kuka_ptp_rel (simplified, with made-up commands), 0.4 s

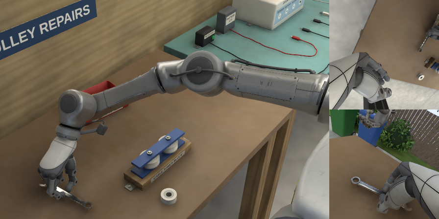R joints 93 8 -122 39 1 55 99, 664 181 21, -15 5 -99, -8 100 6, 0, tips 18 40 122, 19 63 124, 7 48 70, -11 45 62. L joints 89 93 -122 95 -24 72 -131, 460 342 137, -39 -92 -10, -12 -6 99, 16, tips 16 -34 135, 25 -67 136, 6 -67 135, -11 -44 71. Torso joints 670. Base. Camera 10 576 861, 50 -61 -61, -77 -64 1

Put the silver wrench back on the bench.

R: PTP_REL {A1 -1.54, A2 -1.09, A3 -0.34, A4 -1.89, A5 0.08, A6 0.17, A7 -0.75}
R: GRIP(0.1)
R: SET_index({index_x 0.0, index_y 1.5, index_z 1.0})
L: PTP_REL {A1 0.00, A2 -0.05, A3 0.00, A4 -0.04, A5 0.02, A6 0.01, A7 0.01}
L: GRIP(16.3)
